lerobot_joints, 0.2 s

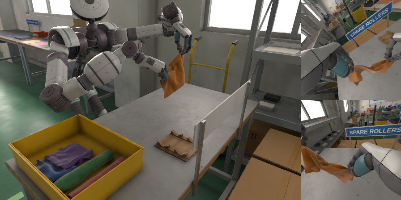R joints 91 37 -47 115 52 -74 80, 760 4 1067, 5 62 -78, 100 -8 1, 0, tips 20 48 154, 27 64 155, 6 62 154. L joints 131 49 -76 107 73 -88 54, 759 179 1183, 0 0 -100, -100 4 0, 0, tips 22 -52 151, 29 -69 154, 6 -65 152. Torso joints 388. Base. Camera 1429 -954 1465, -57 71 -42, 78 63 1
{"right_j1.pos": 91.1, "right_j2.pos": 36.8, "right_j3.pos": -47.3, "right_j4.pos": 114.9, "right_j5.pos": 51.9, "right_j6.pos": -74.5, "right_j7.pos": 79.6, "right_grip.pos": 0, "right_thumb_x.pos": 20.1, "right_thumb_y.pos": 47.7, "right_thumb_z.pos": 153.6, "right_index_x.pos": 27.2, "right_index_y.pos": 64.2, "right_index_z.pos": 155.1, "right_middle_x.pos": 6.5, "right_middle_y.pos": 62.0, "right_middle_z.pos": 153.7, "left_j1.pos": 130.9, "left_j2.pos": 49.4, "left_j3.pos": -76.0, "left_j4.pos": 107.3, "left_j5.pos": 72.6, "left_j6.pos": -87.7, "left_j7.pos": 54.3, "left_grip.pos": 0, "left_thumb_x.pos": 21.7, "left_thumb_y.pos": -51.9, "left_thumb_z.pos": 151.1, "left_index_x.pos": 29.2, "left_index_y.pos": -69.1, "left_index_z.pos": 153.6, "left_middle_x.pos": 5.9, "left_middle_y.pos": -65.1, "left_middle_z.pos": 151.8, "t1.pos": 387.8, "forward.pos": 0.0, "left.pos": 0.0, "turn_left.pos": 0.0}

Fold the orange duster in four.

{"right_j1.pos": 86.9, "right_j2.pos": 37.1, "right_j3.pos": -44.7, "right_j4.pos": 118.0, "right_j5.pos": 49.8, "right_j6.pos": -70.1, "right_j7.pos": 85.1, "right_grip.pos": 0, "right_thumb_x.pos": 25.0, "right_thumb_y.pos": 78.1, "right_thumb_z.pos": 141.0, "right_index_x.pos": 28.9, "right_index_y.pos": 42.2, "right_index_z.pos": 145.4, "right_middle_x.pos": 6.9, "right_middle_y.pos": 54.8, "right_middle_z.pos": 149.7, "left_j1.pos": 133.2, "left_j2.pos": 49.0, "left_j3.pos": -74.4, "left_j4.pos": 107.3, "left_j5.pos": 75.2, "left_j6.pos": -90.0, "left_j7.pos": 53.1, "left_grip.pos": 0, "left_thumb_x.pos": 24.5, "left_thumb_y.pos": -73.5, "left_thumb_z.pos": 142.0, "left_index_x.pos": 28.9, "left_index_y.pos": -51.9, "left_index_z.pos": 146.5, "left_middle_x.pos": 6.4, "left_middle_y.pos": -62.0, "left_middle_z.pos": 150.4, "t1.pos": 387.5, "forward.pos": -0.1, "left.pos": 0.0, "turn_left.pos": 0.0}
